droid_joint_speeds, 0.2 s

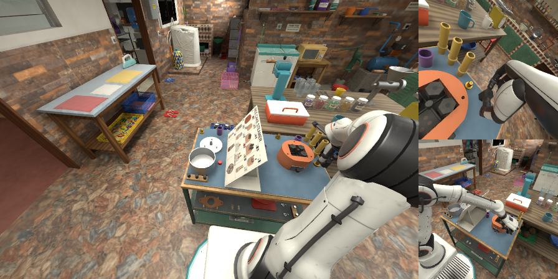R joints 34 16 108 -53 38 59, 536 -398 125, -1 0 -100, 32 -95 0, 13, tips 25 42 155, 26 88 156, 9 64 89, -14 61 79, -31 59 72. Torso joints 420. Base. Camera 22 165 730, 70 9 -71, 13 -99 0

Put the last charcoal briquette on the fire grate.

[0.13, -0.19, 0.16, 0.72, -0.49, -1.03, 1.00, 0.000, 0.000, 0.000, 0.000, 0.000, 0.000, 0.000, 0.000, 0.000, 0.000, 0.000, 0.000, 0.000, 0.000, 0.000, 0.000, 0.000, 0.000, 0.00]
